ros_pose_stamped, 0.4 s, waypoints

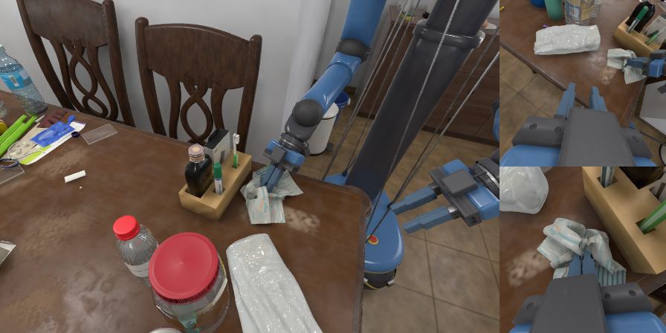R 491 -219 19, 66 -7 -75, -12 -99 -1, 6. L 506 79 167, 49 -54 -69, -74 -68 1, 30. Base. Camera 888 -15 558, -58 -38 -72, -58 81 3
right_pose: {position: {x: 0.4912, y: -0.2191, z: 0.0194}, orientation: {x: 0.933, y: -0.057, z: 0.354, w: 0.015}}
right_gripper: {position: 0.0064}
left_pose: {position: {x: 0.5060, y: 0.0795, z: 0.1675}, orientation: {x: 0.842, y: -0.370, z: 0.360, w: 0.161}}
left_gripper: {position: 0.0296}
base: {forward: 0.0000, left: 0.0000, turn_left: 0.000}

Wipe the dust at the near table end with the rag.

right_pose: {position: {x: 0.5324, y: -0.2457, z: 0.0151}, orientation: {x: 0.930, y: -0.085, z: 0.356, w: 0.033}}
right_gripper: {position: 0.0056}
left_pose: {position: {x: 0.5067, y: 0.0787, z: 0.1668}, orientation: {x: 0.842, y: -0.370, z: 0.359, w: 0.161}}
base: {forward: -0.0001, left: 0.0001, turn_left: 0.000}
